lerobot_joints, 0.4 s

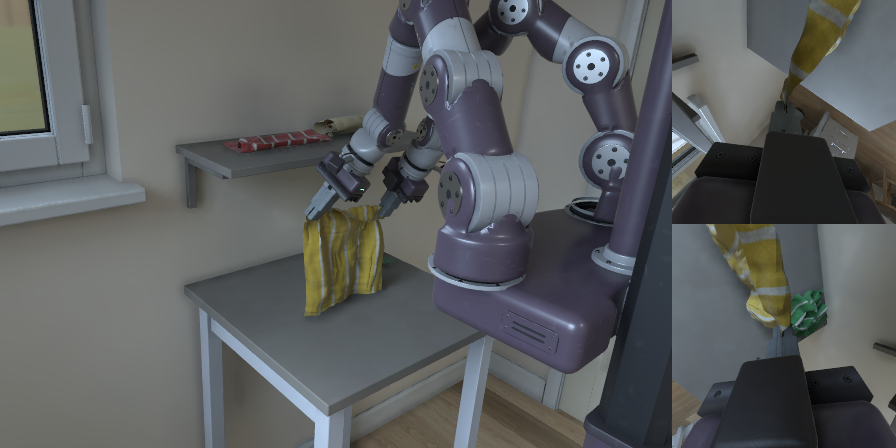R joints -17 22 25 112 38 -12 -106, 492 -85 996, 52 3 -85, 85 -12 51, 3. L joints -24 39 -9 123 105 -32 -169, 491 122 1030, 44 36 -82, -87 -7 -50, 2. Torso joints 775. Base. Camera -332 803 1407, 70 -63 -35, -66 -75 5
{"right_j1.pos": -17.4, "right_j2.pos": 22.2, "right_j3.pos": 24.9, "right_j4.pos": 111.9, "right_j5.pos": 38.4, "right_j6.pos": -12.1, "right_j7.pos": -105.8, "right_grip.pos": 3, "left_j1.pos": -24.0, "left_j2.pos": 39.1, "left_j3.pos": -8.8, "left_j4.pos": 123.1, "left_j5.pos": 105.2, "left_j6.pos": -31.9, "left_j7.pos": -168.7, "left_grip.pos": 2, "t1.pos": 774.9, "forward.pos": 0.0, "left.pos": 0.0, "turn_left.pos": 0.0}

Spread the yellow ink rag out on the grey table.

{"right_j1.pos": -17.6, "right_j2.pos": 23.3, "right_j3.pos": 26.6, "right_j4.pos": 112.5, "right_j5.pos": 37.0, "right_j6.pos": -11.2, "right_j7.pos": -105.2, "right_grip.pos": 0, "left_j1.pos": -23.1, "left_j2.pos": 38.6, "left_j3.pos": -6.2, "left_j4.pos": 126.6, "left_j5.pos": 100.3, "left_j6.pos": -26.7, "left_j7.pos": -159.6, "left_grip.pos": 1, "t1.pos": 774.9, "forward.pos": 0.1, "left.pos": 0.0, "turn_left.pos": 0.0}
